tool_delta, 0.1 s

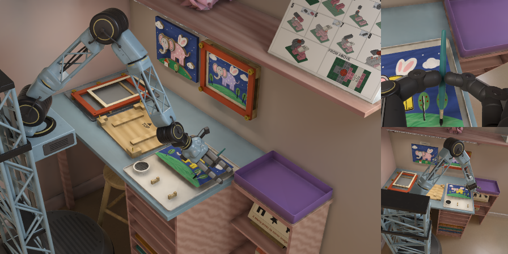R 97 1377 1699, 62 72 29, 43 0 -90, 4, tips 0 -17 158, 30 115 164, 0 10 161, -30 115 164. Base. Camera 1482, 0 58 82, 100 0 0

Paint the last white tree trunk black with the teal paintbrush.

R504499504500500500496t500501500i500500500m500498499r500500500 B500500500
